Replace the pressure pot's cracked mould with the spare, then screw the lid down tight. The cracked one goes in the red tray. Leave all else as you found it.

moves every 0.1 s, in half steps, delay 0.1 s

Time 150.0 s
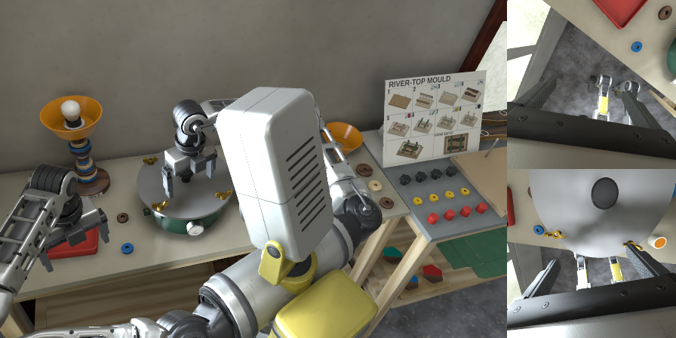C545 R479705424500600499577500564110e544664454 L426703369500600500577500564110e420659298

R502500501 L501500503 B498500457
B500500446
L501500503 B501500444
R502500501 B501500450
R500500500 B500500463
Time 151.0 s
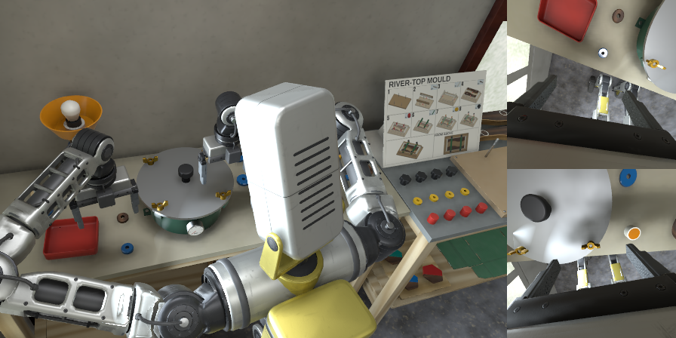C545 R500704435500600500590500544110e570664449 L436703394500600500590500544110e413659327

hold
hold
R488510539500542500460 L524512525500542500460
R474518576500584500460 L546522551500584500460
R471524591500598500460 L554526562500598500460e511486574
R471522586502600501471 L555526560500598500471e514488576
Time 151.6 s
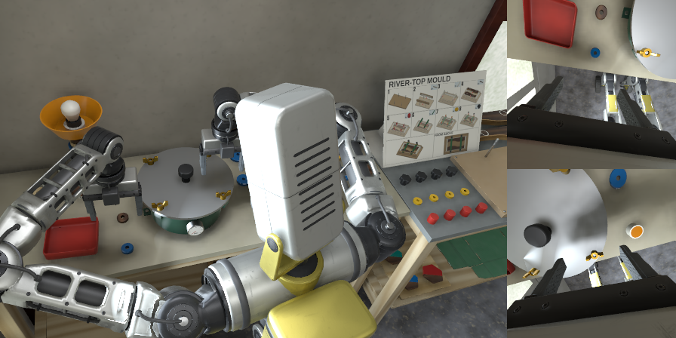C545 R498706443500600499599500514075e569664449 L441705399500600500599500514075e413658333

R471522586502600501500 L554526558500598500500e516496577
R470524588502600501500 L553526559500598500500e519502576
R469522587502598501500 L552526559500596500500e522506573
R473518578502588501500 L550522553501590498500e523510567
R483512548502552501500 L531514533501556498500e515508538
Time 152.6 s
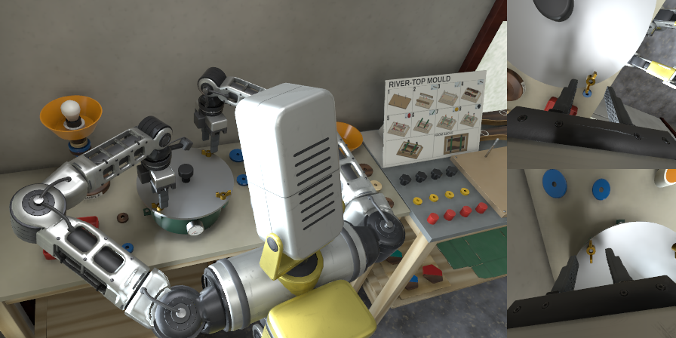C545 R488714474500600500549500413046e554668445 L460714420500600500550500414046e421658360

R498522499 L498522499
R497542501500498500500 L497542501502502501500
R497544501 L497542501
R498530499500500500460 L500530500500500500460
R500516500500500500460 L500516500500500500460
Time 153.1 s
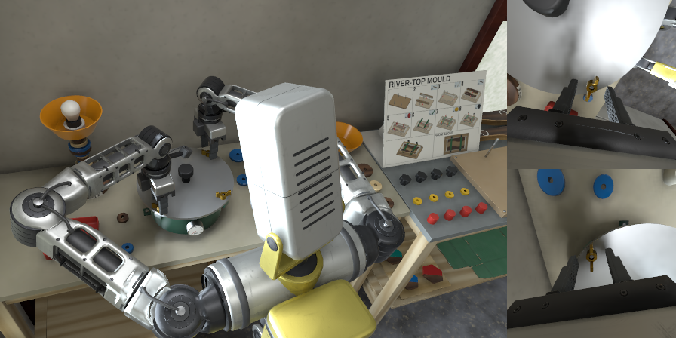C545 R487721474500600500550500414046e554671445 L460721420500600500550500413046e420661360

R502504501500500500460 L500506500500500500460
R500500500500500500483 L500500500500500500483
R500500500500494500500 L500500500500492500500
R500500500500466500500 L500500500500456500500
R500500500498434499500 L500500500500420500500e504486500
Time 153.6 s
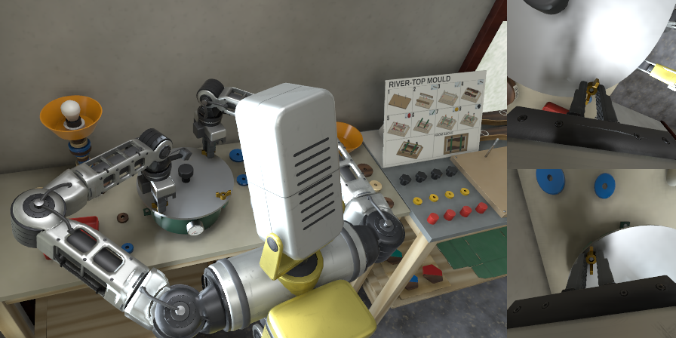C545 R487723474500600500555500416017e554672446 L460723420500600500556500417017e420662361

R500500500498420499500 L500500500500404500500
R500500500500416500500 L500500500500400500500
R500500500500416500500 L500500500500400500500e504486500
R500500500500418500500 L500500500500400500500
R500500500500418500500 L499500502500400500500
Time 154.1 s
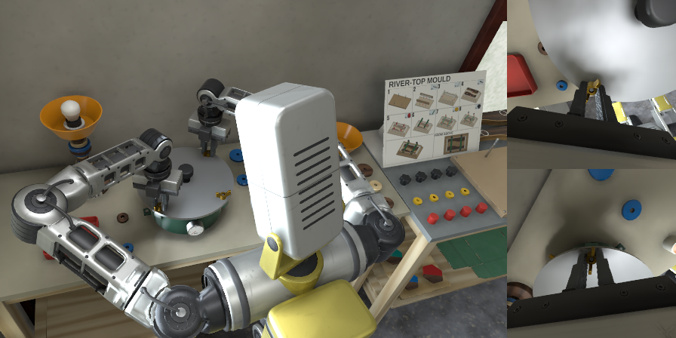C545 R487723474500600500597500478016e554672446 L460723420500600500600500494016e421659360

R501500498500422500530 L499500502500406500530e506486501
R501500498500452500500 L499500502500442500500
R500500500500484500500 L500500500500480500500
hold
hold
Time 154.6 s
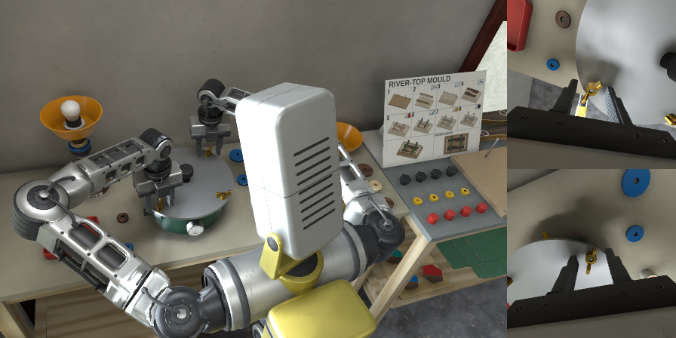C545 R487723474500600500597500523046e554673446 L460723420500600500588500547046e422656360

hold
R522494482 L472494511
R547490467 L446490520
R554490484 L445492502
R549496513 L456496476
R532498540499500497500 L480498455
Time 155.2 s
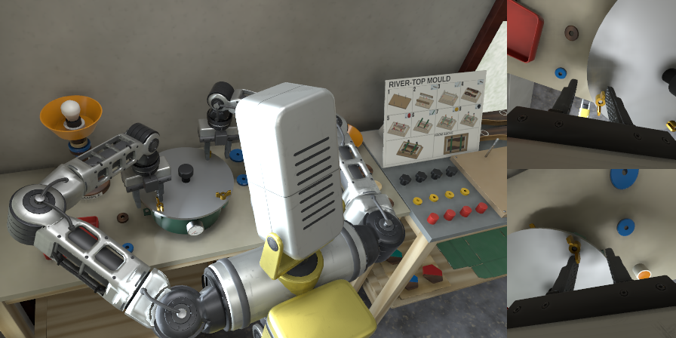C545 R494722470499600500597501523047e565672449 L453722422500600500588500547047e420657358

R508500557 L507500444e484496455
R479500552 L533500456e495490478
R458500535 L550500475e506488505
R453500501 L547500509
R459500471 L533500538
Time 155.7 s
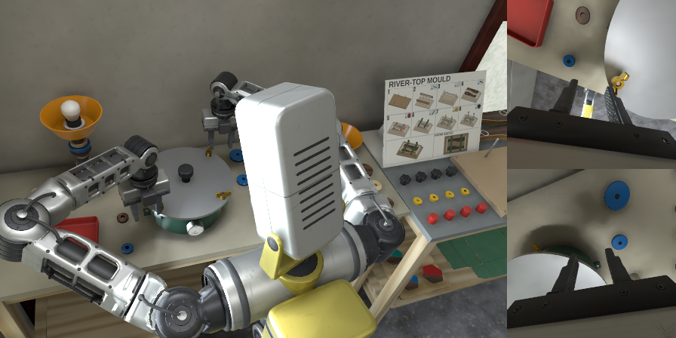C545 R494721481501600499597500523045e557672447 L455721411499600500588500547045e417656351

R480500450 L507500554
R507500441 L478500554
R532500453 L457500534
R545500480 L448498506
R544498515 L461500474
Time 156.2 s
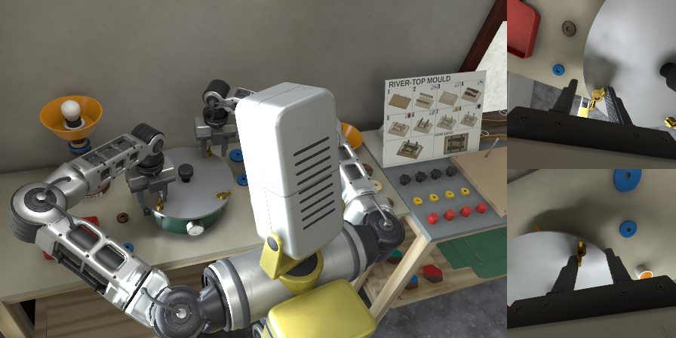C545 R493721470500600500597500523046e561672448 L454721422500600500588500547046e421657359

R533498543 L479500452e482498451
R506500556 L509500444e487494458
R478500554 L535498455e495492478
R459500529 L549500482
R452500499 L548500512
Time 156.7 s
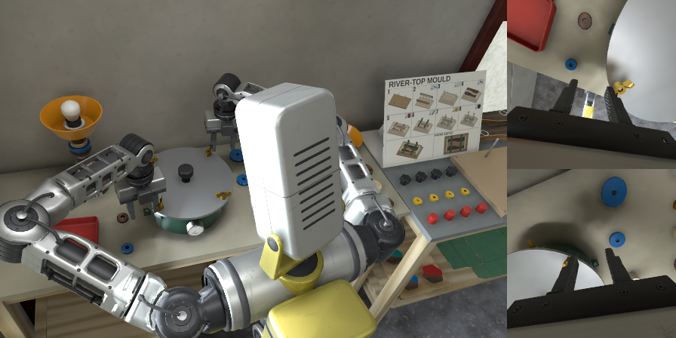C545 R497721480500600500597500523046e561672448 L452721412500600500588500547046e417657350

R461500470 L530500539
R481500448 L504500555
R509500444 L475500550
R534500452 L454500535
R547500485 L452498503
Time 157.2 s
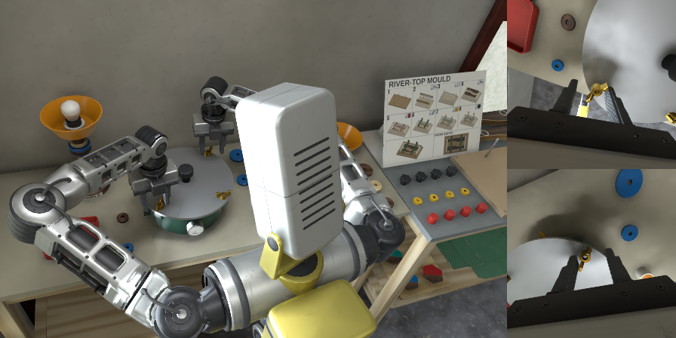C545 R491721472500600500597500523046e558672447 L456721421500600500588500547046e421656359

R545498517 L460500472e482502460
R527500544 L484500450e483496454
R502500559 L512500444e487496458
R475500550 L536500458
R456500530 L549500482
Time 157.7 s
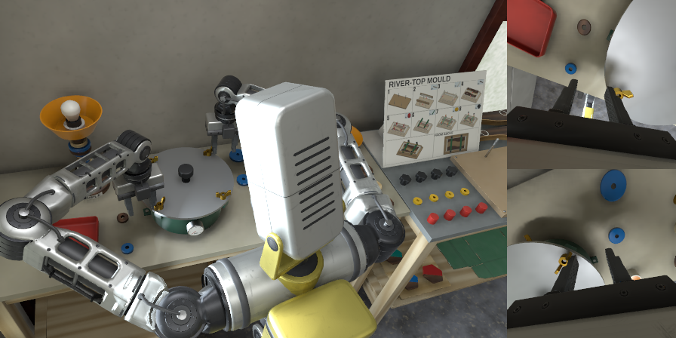C545 R498721477500600500597500523046e564672449 L450721414500600501588500547046e417657350

R453500495 L545498517
R462500468 L531500542
R485500448 L502500555
R511500441 L472500553
R536500458 L454498531
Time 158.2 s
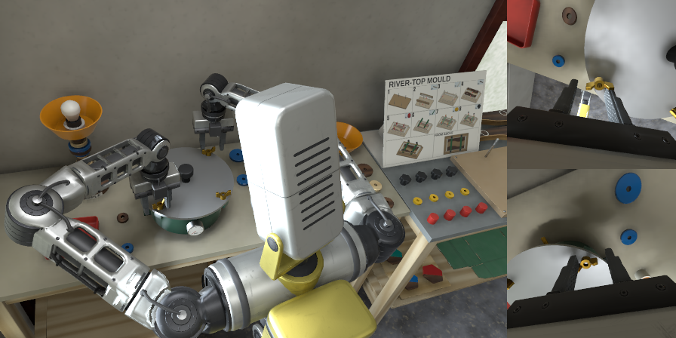C545 R490721475500600500597499522046e556672446 L458721418500600499588501547046e421656358

R548498488 L451498501e488502479
R541498520 L464500469
R526500546 L485500448
R500500555 L516500445
R475500552 L538500458
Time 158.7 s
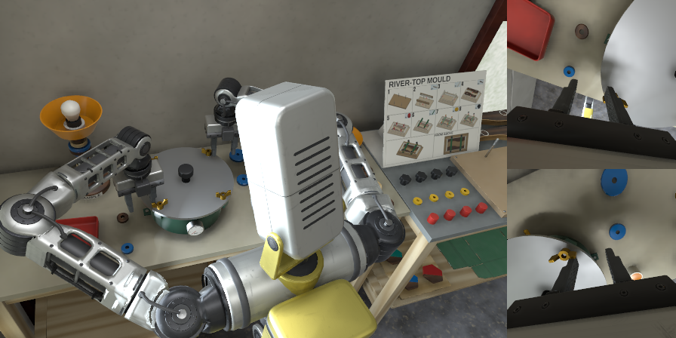C545 R499720474500600500597500523047e566672450 L449720416500600500588500547047e417657352

R458500526 L548500488
R452500494 L545500517
R466500465 L526500542e521490544
R485500444 L499500557e520494541
R516502445 L472500549
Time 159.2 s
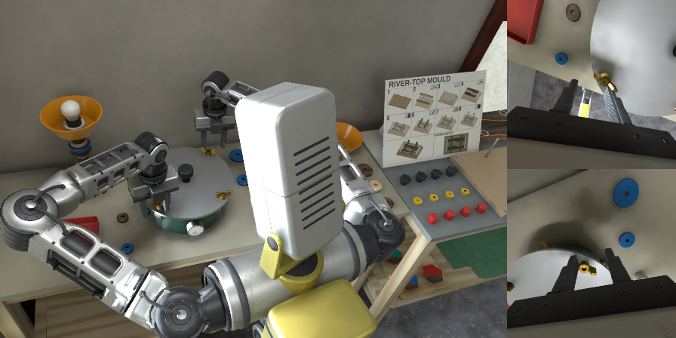C545 R490720477501600500597499523045e554672446 L459720416499600500588501547046e420656356

R531502464 L460504527
R498506499 L499506502
R460508527 L544508483
R464506523 L538506485
L514502494
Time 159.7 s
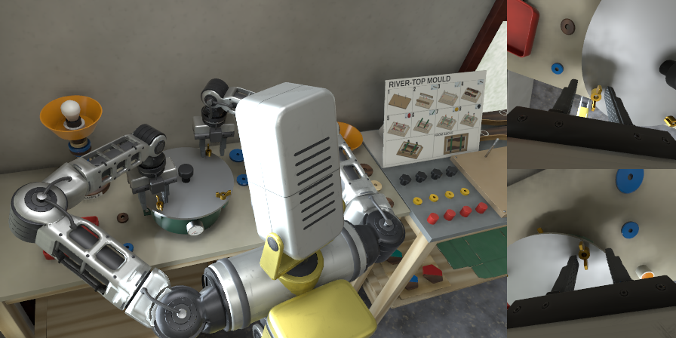C545 R489722473500600500597500523046e556673446 L458722421500600500588500547046e421656360

hold
hold
R500500500502500501460 L500500500500500500460
R500500500502500501460 L500500500500500500460
R502500501500500500464 L500500500500500500460
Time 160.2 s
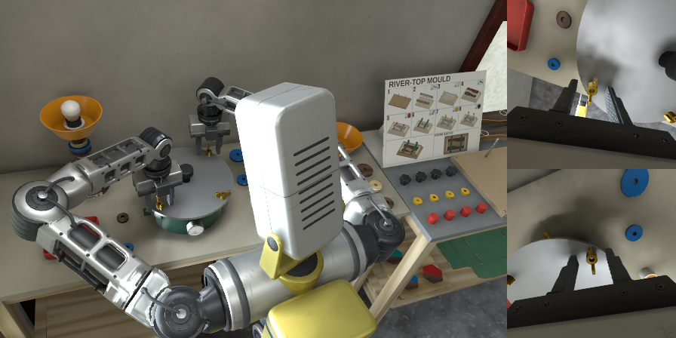C545 R487722474500600500597500523046e554673446 L460722420500600500588500547046e421656360

L498500499500500500483
R500496500 L500496500
R500484500 L500484500
R503472495 L497472505
R514470471 L489470532
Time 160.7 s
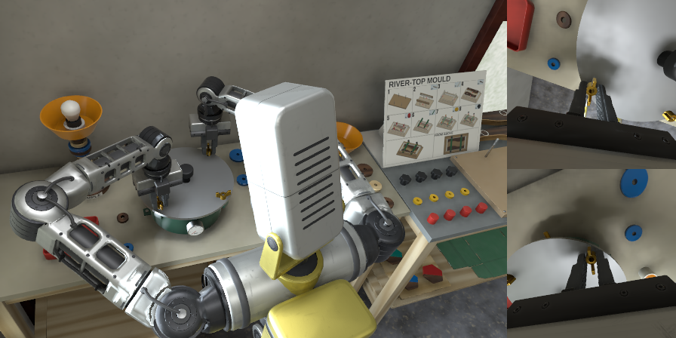C545 R487720474500600500597500523017e554672445 L460720420500600500588500547017e421656360

R527480449e552482516 L483478558e522492533
R530506448 L485506559e521504539
R525530459 L486528547e515514534
R512536475 L490536526
R504528491 L496528507
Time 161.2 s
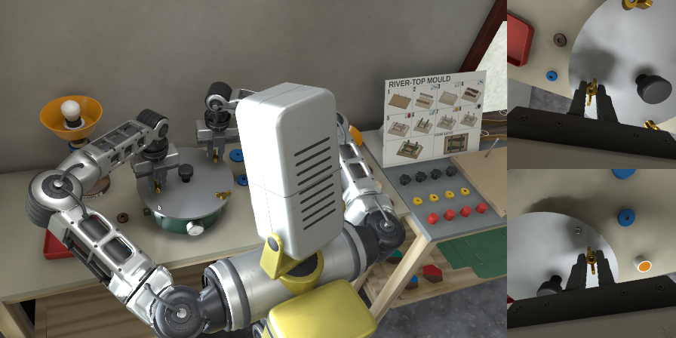C545 R493719463500600501597500523017e564670449 L456719432500600500588500547017e426656367

R501516498 L500516500
hold
hold
hold
R499500502500500500517 L500500500500500500517
hold
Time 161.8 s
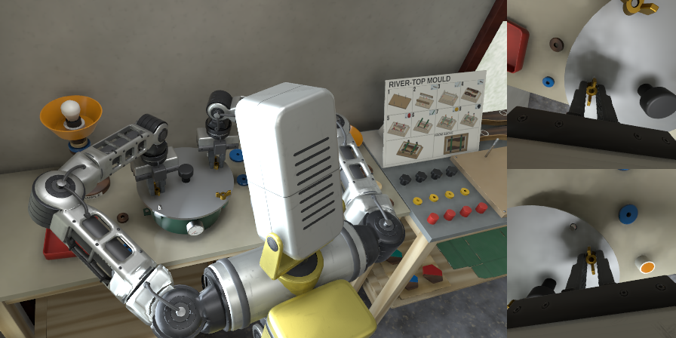C545 R494723462500600500597500523017e565672449 L456723433500600500588500547017e426658368

hold
hold
R501484498 L500482500500502500500
R501454498 L498450504500506500500
R507446472500506500512 L494446517500530500512
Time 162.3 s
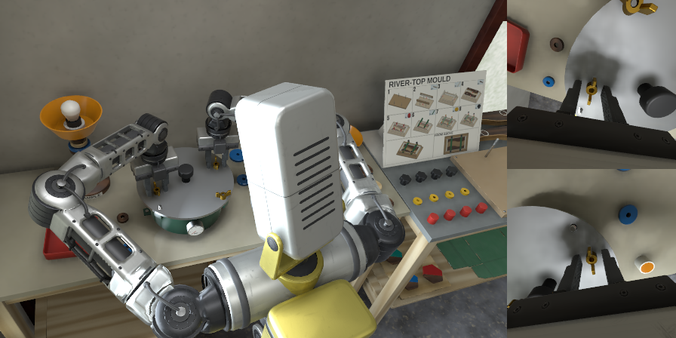C545 R494722462500600500597500523034e565671449 L456722433500600500589500546034e426657368

R515468427500518500500 L487470540500566500500e518500527
R521490412500540500500 L483494558500590500500e525514541
R519500420499570502500 L481500562500598500500e527522544
R515502436499588502500 L480502559500598500500e531524546
R514502449500594500500 L480502559500598500500e535522546
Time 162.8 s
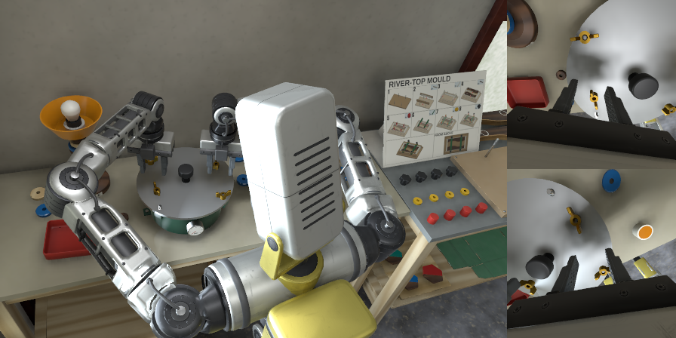C545 R497714447500600501600500500046e570666449 L453714443500600500600500495046e431658376

R510502456498594499500 L481502562502598501500e542522547
R509502460497592501500 L481502562502598501500e551522547
R508500470500570500500 L484502546502576501500
R504500487500534500500 L492500521502536501500
L498500504501510503500
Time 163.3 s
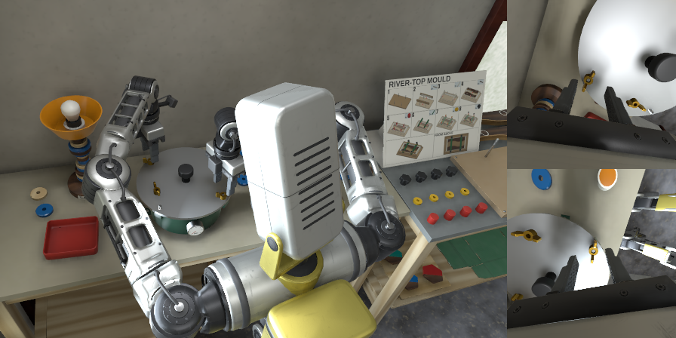C545 R500714434500600501562501421046e571663449 L447715460501600500553499415046e443665388

hold
hold
R500520500500510500500 L497520501
R500540500500518500500 L497538501
R499540502500514500500 L499540502
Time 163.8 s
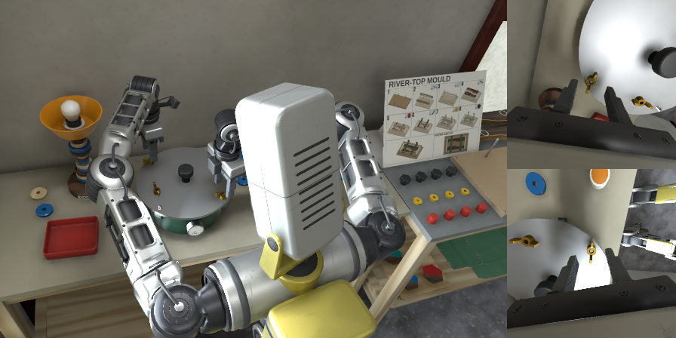C545 R501716433500600500556500417046e571664449 L447716461500600500549500413046e443665389

R500530500500506500460 L500530500500500500460
R501516498500500500460 L501516498500500500460
R500506500500498500464 L500506500500500500460
L500500500500500500483
R500500500500494500500 L500500500500492500500
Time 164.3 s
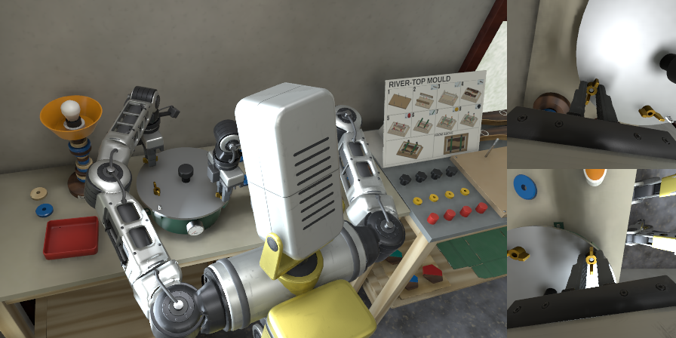C545 R500723433500600500551500414017e571667450 L447723461500600500549500413017e442669389

R500500500500466500500e498498499 L500500500500454500500
R500500500500436500500 L500500500500414500500
R500500500498424499500 L500500500500396500500e503492499
R500500500498420499500 L500500500500394500500
R501500498500420500500 L499500502500392500500
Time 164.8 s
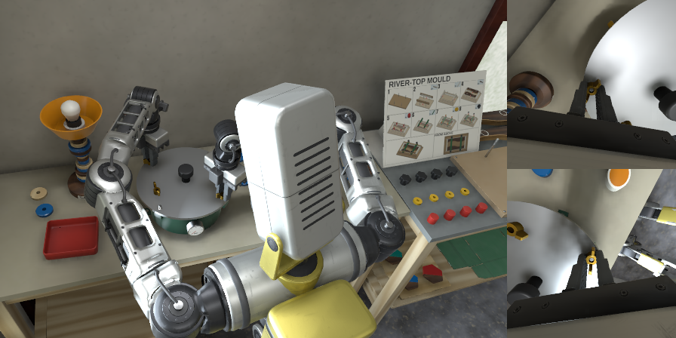C545 R500723433500600500581500441016e571667450 L447723460500600500587500451016e442668389

R501500498500420500500 L499500502500392500500e504494502
R501500498500420500500 L499500502500392500500
R501500498500420500500 L499500502502392501500
R501500498499420497500 L499500502502392501500e501490498
R501500498499424497530 L499500502500400500530
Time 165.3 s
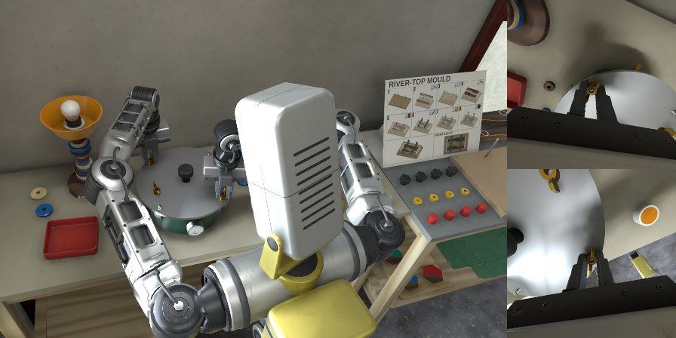C545 R500723433499600500599501513016e571670450 L447723460500600500587500550016e442667389

R501502498500452500500 L499502502500438500500
R500500500
hold
L501500498500500500500
hold
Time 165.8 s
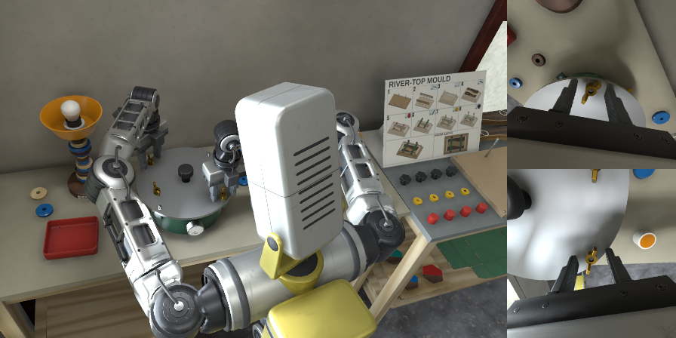C545 R500723433500600500588500548046e571671451 L447723461500600500554500584046e443666389

L500498500
hold
hold
R528494489 L470494499
R554490480 L442490492
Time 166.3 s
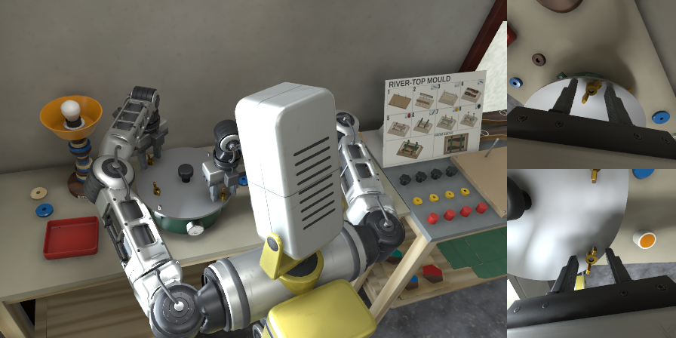C545 R500723433500600500588500548046e571671451 L447723461500600500554500584046e443666389

R555492498 L451492474
R542496523499500497500e546494502 L475496456
R519498547 L505498449e455474451
R493500556 L534498454
R466500546 L553500479500500500500
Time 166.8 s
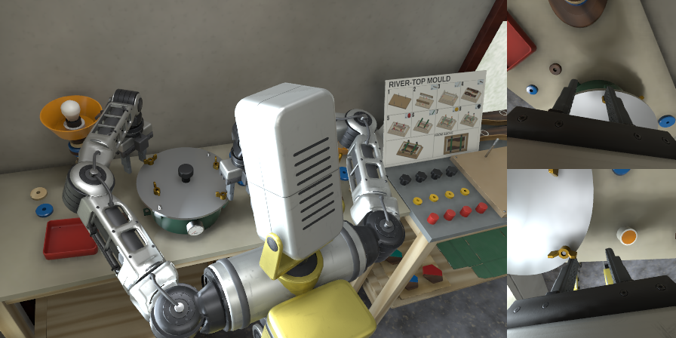C545 R511721436500600500588500548046e582670451 L439721453500600500554500584046e434663381

R451500523 L556500505
R454500489 L536500531
R469500463 L511500550
R495500446 L481500548
R523500444 L454500535
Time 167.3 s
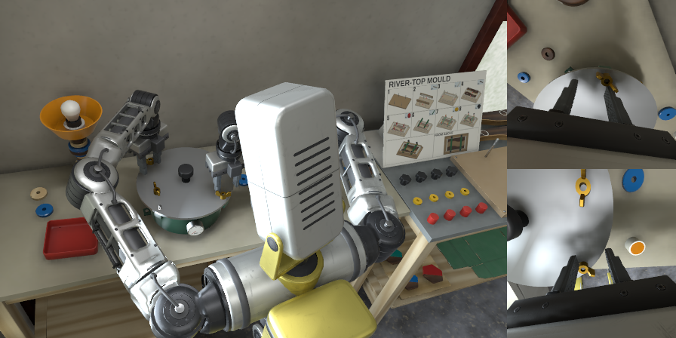C545 R502721439501600500588499548046e573670451 L448721456500600500554500584046e438663384

R543500463 L443500508
R550500493 L452500479
R538500527 L478500458e458480459
R518500549 L506498447
R492500554 L536498458
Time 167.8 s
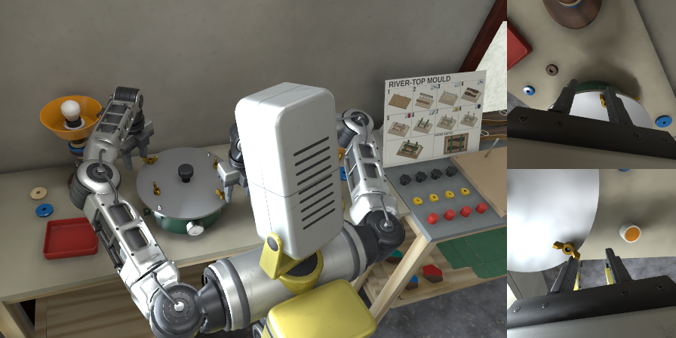C545 R511721433500600500588500548047e581670451 L438721455500600501554499584047e436664383

R466500546 L554500480
R453500519 L554500508
R452500488 L537500534
R472500462e471488495 L508500548
R496500445 L477500551
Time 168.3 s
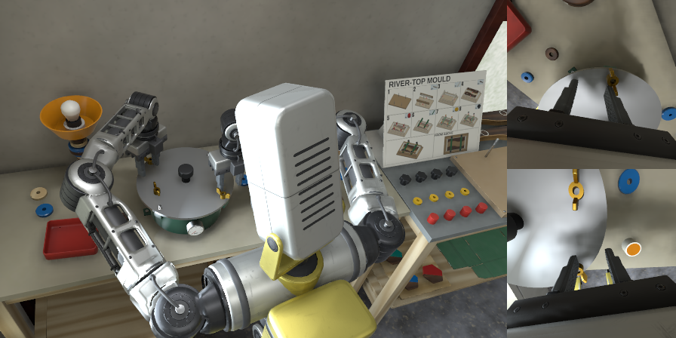C545 R503721441501600500588499548045e574671451 L448721453500600500553500585045e436662382

R524498447 L454500531
R543500466 L442500505
R549498499 L455498478
R540498528 L479498456e456478458
R514500549 L511498450e458472453
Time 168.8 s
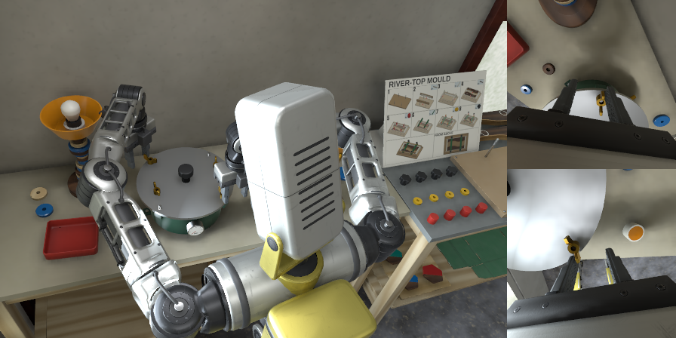C545 R509721432500600500588500548047e579669451 L439721458501600500554500584047e439665385

R486500556 L539500457
R464500542 L553500482
R451500518 L553500510
R457500483 L532500535
R471500459 L507500550
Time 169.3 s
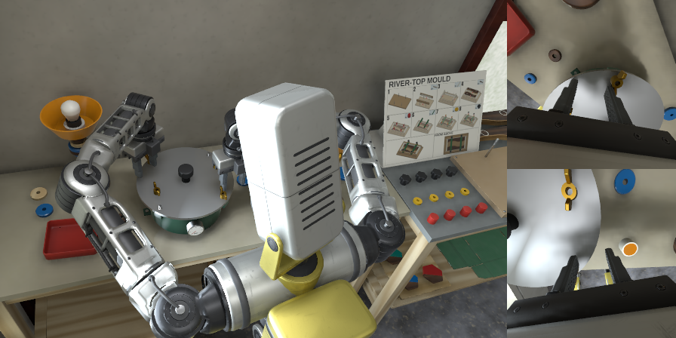C545 R505721442501600500588499548045e576670451 L447720451499600500553500585045e434661380

R499500446 L475500546
R528500447 L451500532
R546500469 L445500502
R549498499 L457500475
R534498530 L482498455e455478456
